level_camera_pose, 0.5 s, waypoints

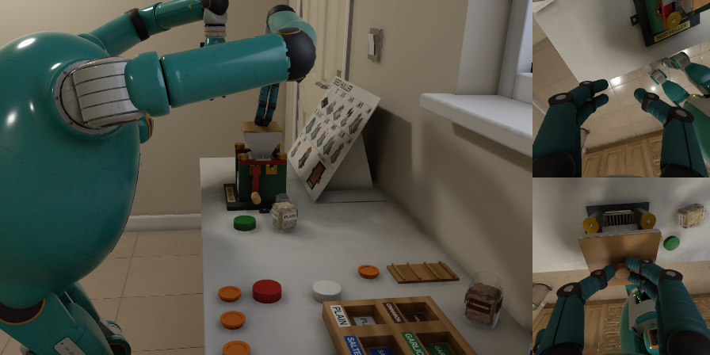R -7 257 1235, -19 98 -6, 13 -4 -99, 14, tips 0 -17 145, 12 13 146, -12 15 146. L -134 223 1402, 0 100 0, -32 0 -95, 36, tips 0 27 145, 12 -26 147, -12 -26 146. Base. Camera 1284, 1 32 95, 100 -2 0
R498564559481598494513496401014t500500500i500500500m500500500 L466556601500600500468500405036t500500500i500500500m500500500 B500500500

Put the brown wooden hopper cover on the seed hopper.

R499558554483598495513497401031t500492500i500510500m500509500 L458556596500600500459500409060t500512500i500488500m500488500
